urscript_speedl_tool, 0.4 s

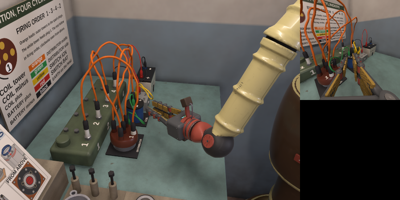R 10 540 754, -59 19 79, 80 -1 60, 18. Base. Camera 1471, 0 55 83, 100 0 0

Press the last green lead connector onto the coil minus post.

speedl(in_tool([0.041, 0.146, -0.103, 0.39, -0.62, -0.12]), a=5)
rq_move(138)
set_base([0.000, 0.000, 0.000])
